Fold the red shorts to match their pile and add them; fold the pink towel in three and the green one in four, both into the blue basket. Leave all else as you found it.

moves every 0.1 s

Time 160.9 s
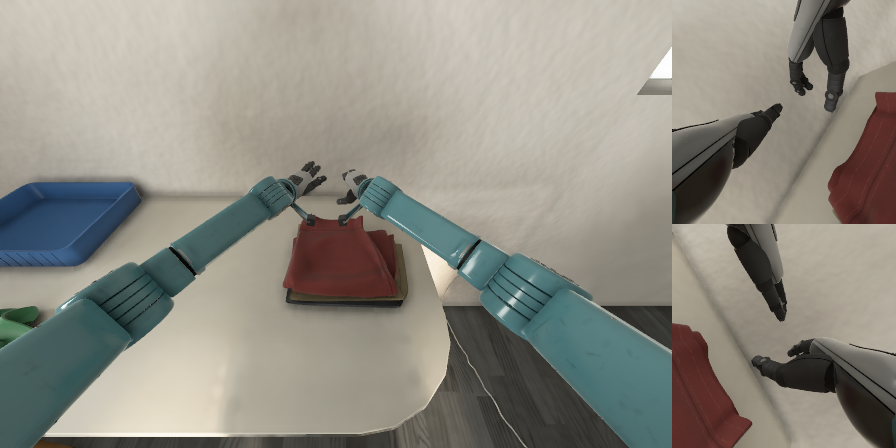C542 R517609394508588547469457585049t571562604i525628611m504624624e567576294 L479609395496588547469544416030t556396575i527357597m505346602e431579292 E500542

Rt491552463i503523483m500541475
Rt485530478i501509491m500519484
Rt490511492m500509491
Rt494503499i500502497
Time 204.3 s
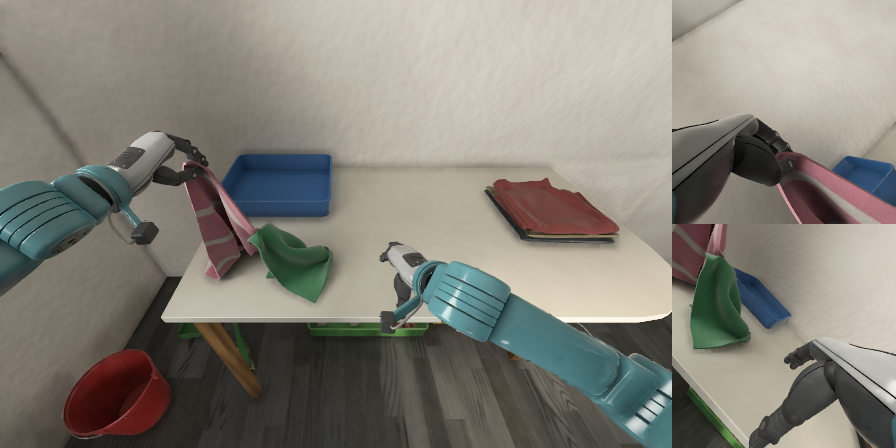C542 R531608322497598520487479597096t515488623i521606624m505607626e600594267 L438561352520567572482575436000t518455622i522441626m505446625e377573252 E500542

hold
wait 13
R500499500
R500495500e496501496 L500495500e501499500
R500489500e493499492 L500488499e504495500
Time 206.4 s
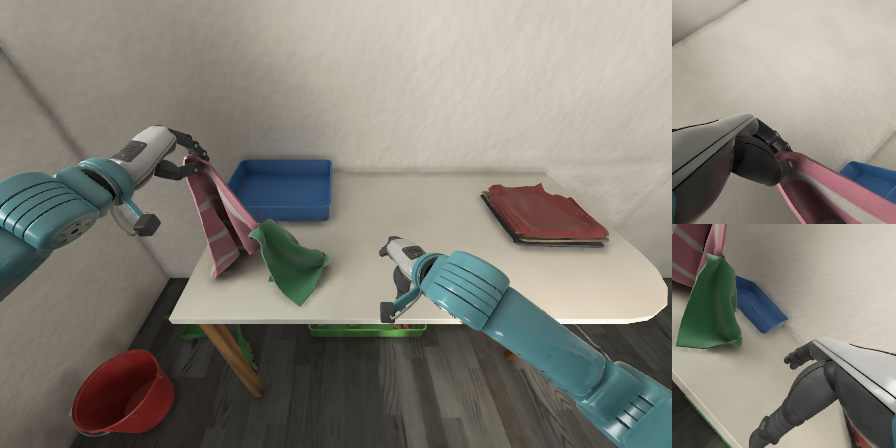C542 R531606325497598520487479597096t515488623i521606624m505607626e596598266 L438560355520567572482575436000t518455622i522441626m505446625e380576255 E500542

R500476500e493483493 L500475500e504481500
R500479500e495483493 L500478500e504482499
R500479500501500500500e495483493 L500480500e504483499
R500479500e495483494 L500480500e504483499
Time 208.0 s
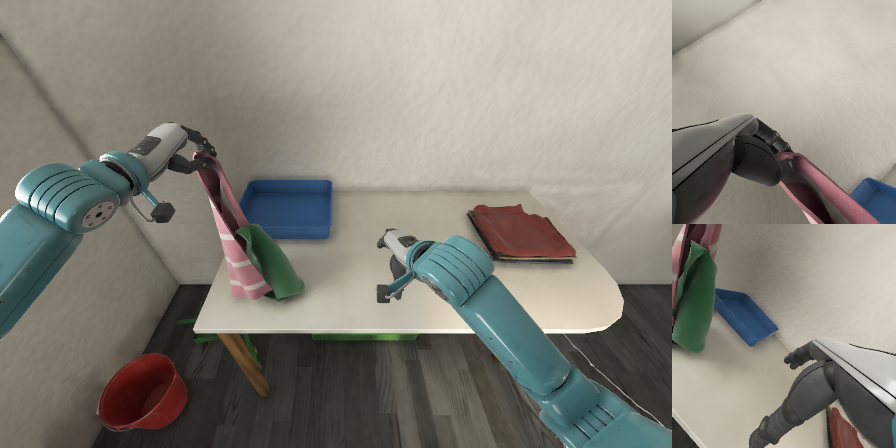C542 R531609332497598520487480597096t515488623i521606624m505607626e586605263 L438562363520567572483574436000t518455622i522441626m505446625e386582261 E500542

L500499499
hold
hold
hold
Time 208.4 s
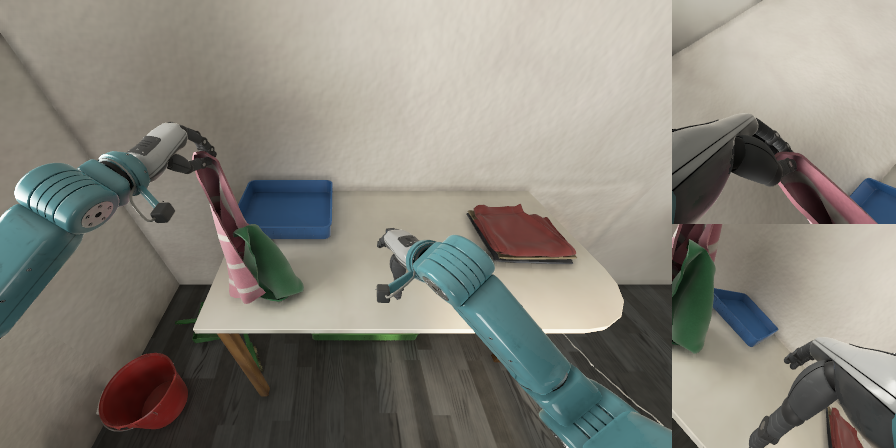C542 R531609332497598520487480597096t515488623i521606624m505607626e586605264 L438562363520567572482575436000t518455622i522441626m505446625e386582261 E500542

hold
hold
hold
hold
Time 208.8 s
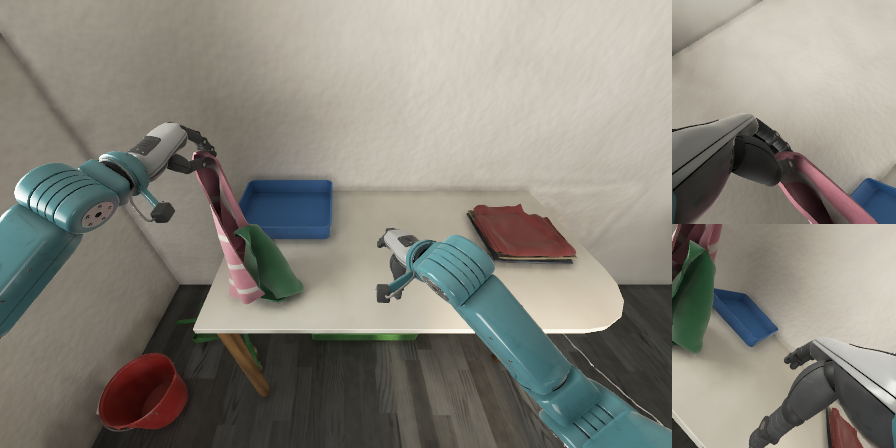C542 R531609332497598520487480597096t515488623i521606624m505607626e586605264 L438562363520567572482575436000t518455622i522441626m505446625e386582261 E500542

hold
hold
hold
hold
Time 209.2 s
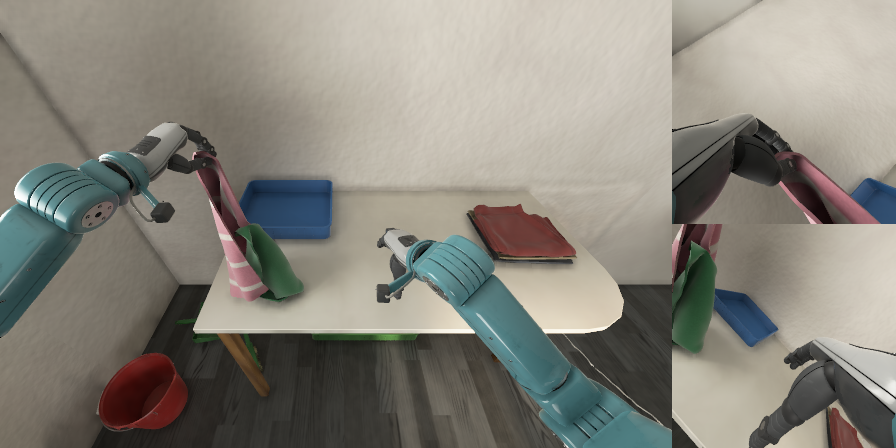C542 R531609332497598520487480597096t515488623i521606624m505607626e586605264 L438562363520567572482575436000t518455622i522441626m505446625e386582261 E500542

hold
hold
hold
hold
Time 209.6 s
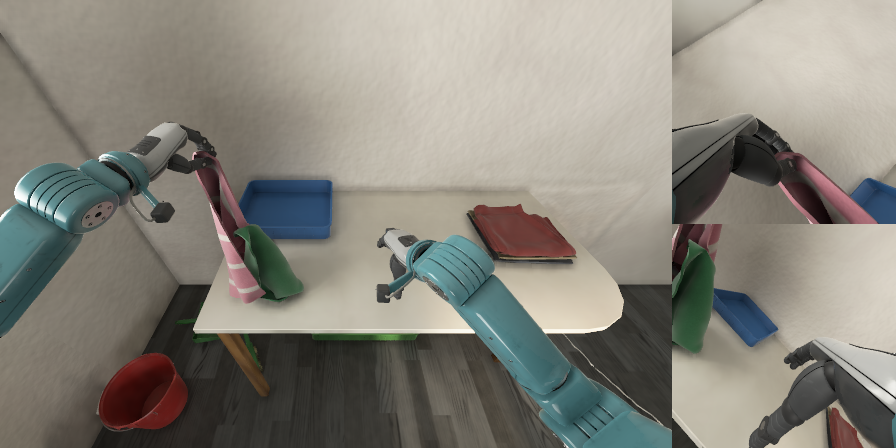C542 R531609332497598520487480597096t515488623i521606624m505607626e586605264 L438562363520567572482575436000t518455622i522441626m505446625e386582261 E500542

hold
hold
hold
hold
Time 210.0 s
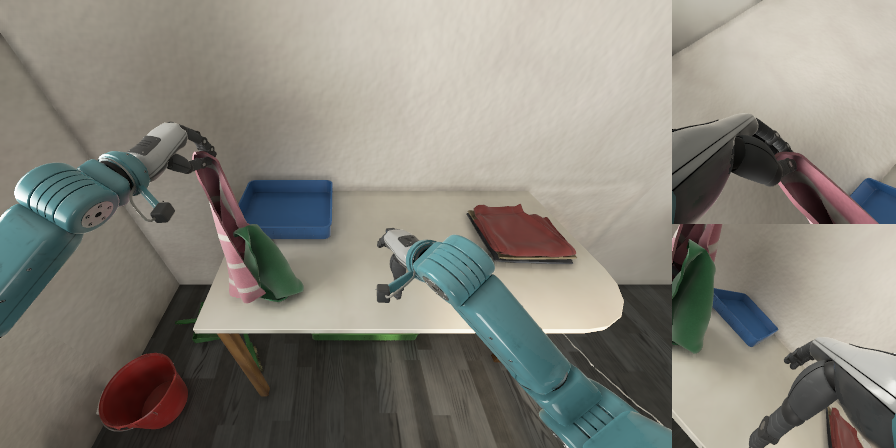C542 R531609332497598520487480597096t515488623i521606624m505607626e586605264 L438562363520567572482575436000t518455622i522441626m505446625e386582261 E500542

hold
hold
hold
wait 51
R493499503500501506500
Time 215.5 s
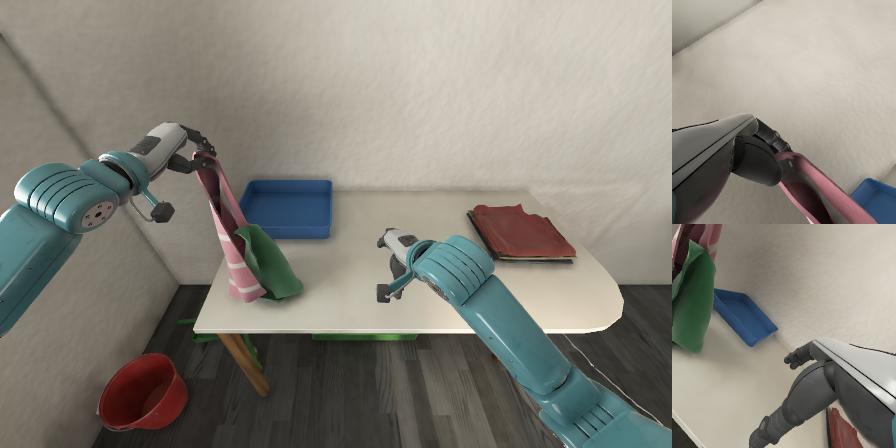C542 R531608332497598520487480597096t515488623i521606624m505607626e586605264 L438562363520567572482575436000t518455622i522441626m505446625e386582261 E500542

R486498507500503511500
R483498508499504514500
R483499508499504514500
R484499507500503514500
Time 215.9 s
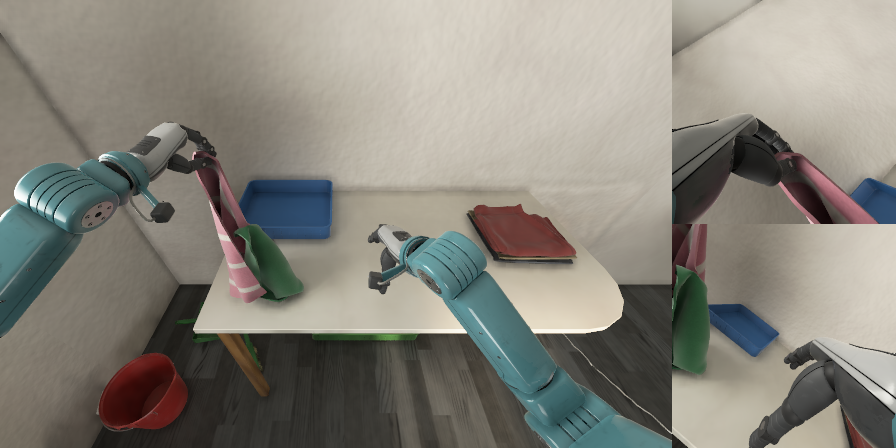C542 R524608335481596520495479598096t515488623i521606624m505607626e581608263 L438562363520567572482575436000t518455622i522441626m505446625e386582261 E500542

R484499507500503514500
R483498507500504514500
R483499508500504514500
R483499508500503514500e494502499
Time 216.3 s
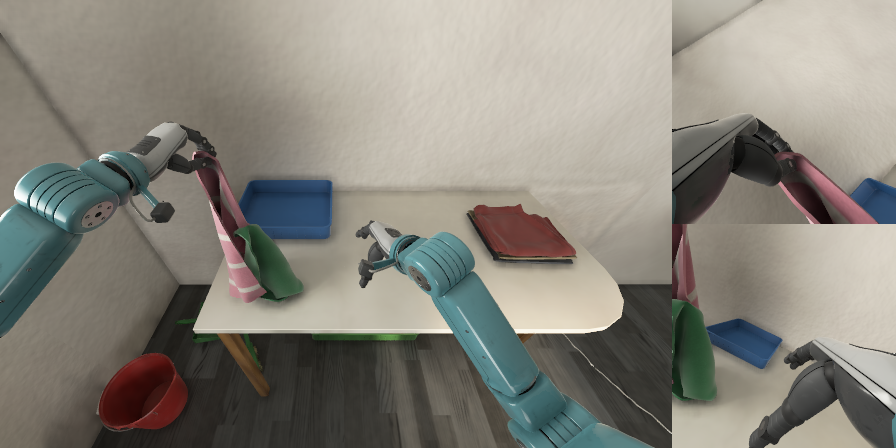C542 R516607339463590521504479598096t515488623i521606624m505607626e575610261 L438562363520567572482575436000t518455622i522441626m505446625e386582261 E500542

R483499507499503514500e500500501
R484499507499503514500e497501500
R483499507500504514500e496501499
R483499507500504514500e498500500
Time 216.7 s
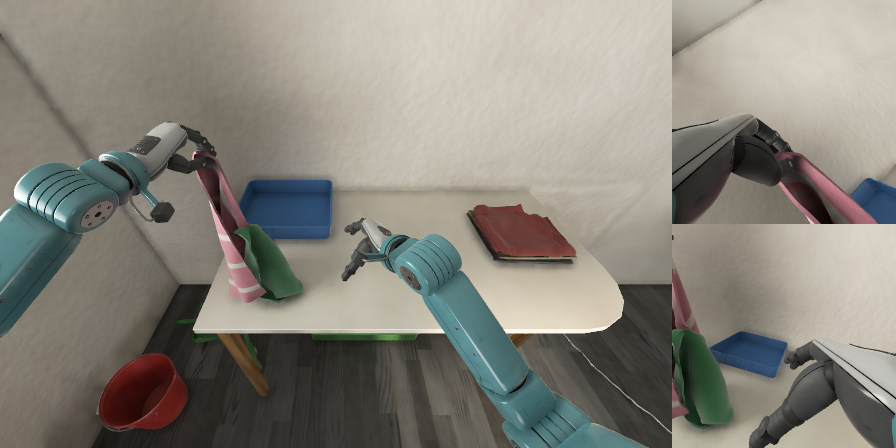C542 R508606342446581522513482597096t515488623i521606624m505607626e574610261 L438562363520567572482575436000t518455622i522441626m505446625e386582261 E500542

R483499507500503514500e499499501
R483500507500503515500e499500502
R483500507499504514500e499500502
R483500508499504514500e497499502
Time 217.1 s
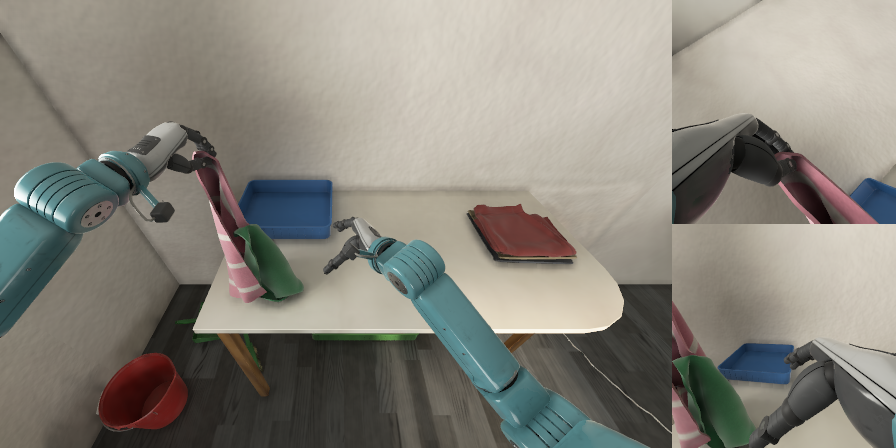C542 R501605345432569525522486597096t515488623i521606624m505607626e573610262 L438562363520567572482575436000t518455622i522441626m505446625e386582261 E500542

R482499508500503514500e496499502
R483499507500503514500e495500501
R483499507500504514500e494501501
R482500507500504514500e492501501
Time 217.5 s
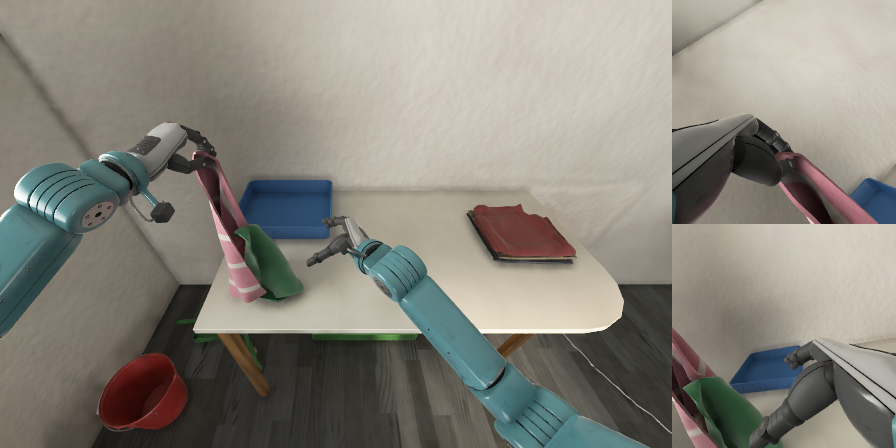C542 R494605348422555528528491596096t515488623i521606624m505607626e571610263 L438562363520567572482575436000t518455622i522441626m505446625e386582261 E500542

R482500507499503514500e490501501
R482500507499503514500e488501500
R483500506500503513500e485502497
R490500503500502508500
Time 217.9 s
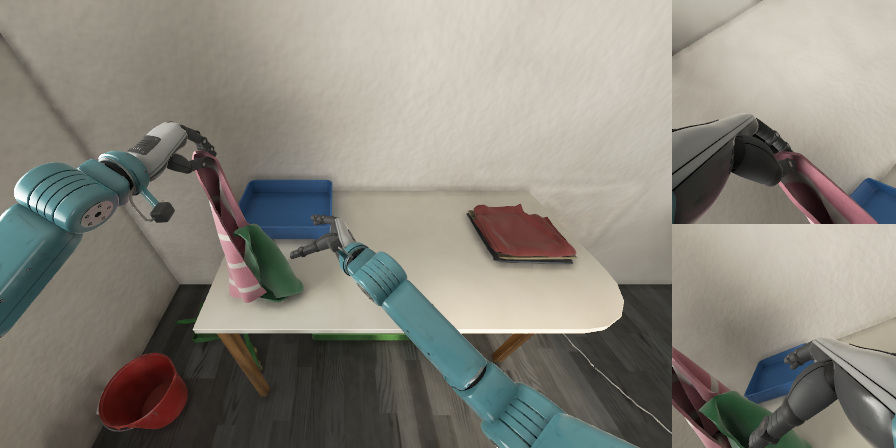C542 R485604352413537532534499594096t515488623i521606624m505607626e566610263 L438562363520567572482575436000t518455622i522441626m505446625e386582261 E500542

R496500501
R500500500500501501500
hold
hold
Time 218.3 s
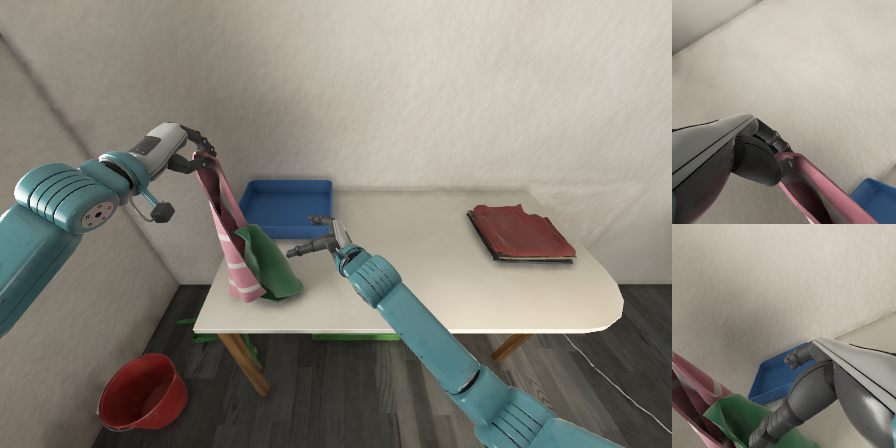C542 R484604352412534533535500594096t515488623i521606624m505607626e564611262 L438562363520567572482575436000t518455622i522441626m505446625e386582261 E500542

hold
hold
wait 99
R487508511500498500500t500501501i500498501m500498500
R474516522500496500500t500504501i500495501m500494499
